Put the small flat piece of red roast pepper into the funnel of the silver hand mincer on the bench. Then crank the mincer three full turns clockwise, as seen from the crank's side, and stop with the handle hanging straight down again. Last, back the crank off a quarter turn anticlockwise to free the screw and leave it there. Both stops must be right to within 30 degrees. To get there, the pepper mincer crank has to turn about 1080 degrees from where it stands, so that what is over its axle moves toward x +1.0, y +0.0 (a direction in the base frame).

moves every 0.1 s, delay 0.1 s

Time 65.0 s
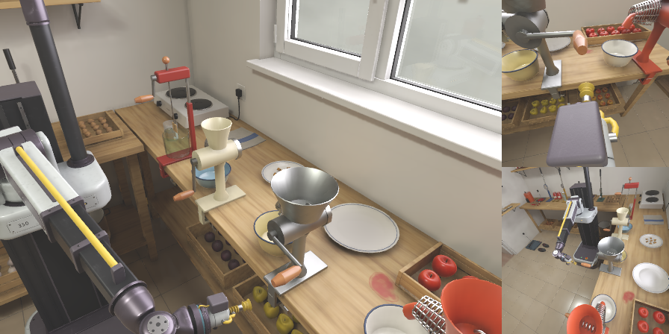C532 R499661368590515540543480412040e439650365

R475500483493513510500
R477500485494512509500
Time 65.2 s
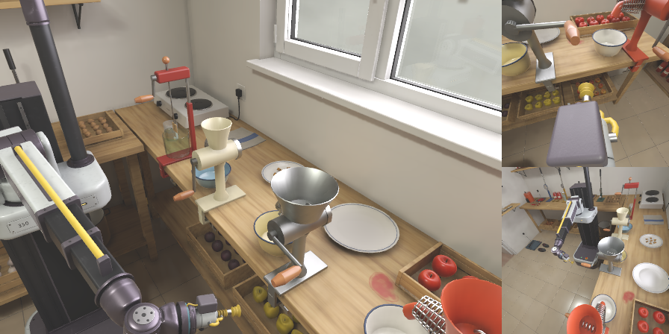C532 R493660365592524531536478409040e433646367

R481500488495511508500
R486500491496508506500
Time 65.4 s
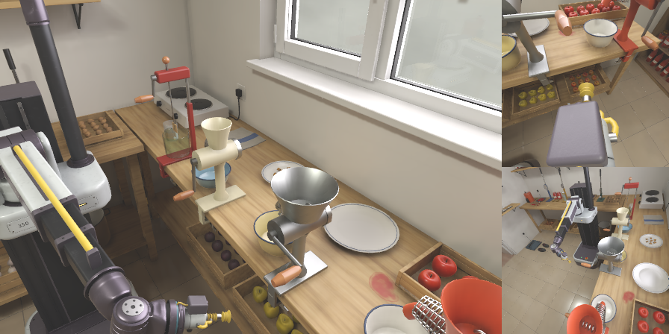C532 R489661362593531522529476407040e428643369

R491500493497505503500
hold
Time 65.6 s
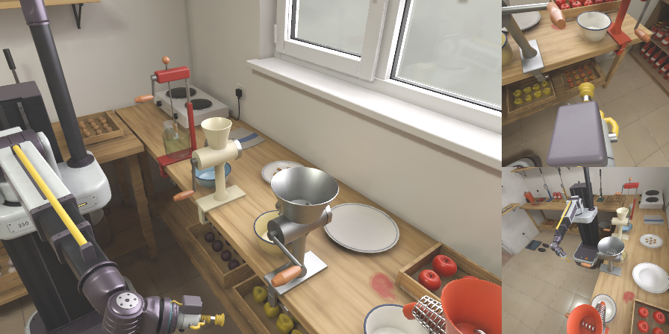C532 R486661360592535516526475407040e425641370

R499500499500501501500
hold
